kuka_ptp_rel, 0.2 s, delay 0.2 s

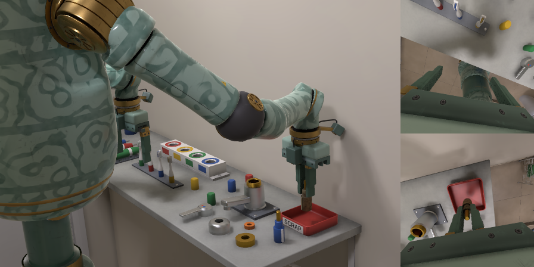R joints 42 24 -40 59 72 -101 58, 514 -282 89, 0 0 -100, -16 -99 0, 16. L joints 38 37 -65 107 85 -111 96, 358 171 128, 0 0 -100, 0 -100 0, 110. Torso joints 534. Base. Camera -538 -1107 669, 63 71 -31, 73 -68 -7

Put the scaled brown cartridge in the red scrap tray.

R: PTP_REL {A1 -0.19, A2 -0.97, A3 -0.40, A4 -2.83, A5 -1.67, A6 3.13, A7 -2.23}
R: GRIP(0.0)
L: PTP_REL {A1 -0.01, A2 0.01, A3 -0.02, A4 0.08, A5 -0.01, A6 -0.04, A7 0.09}
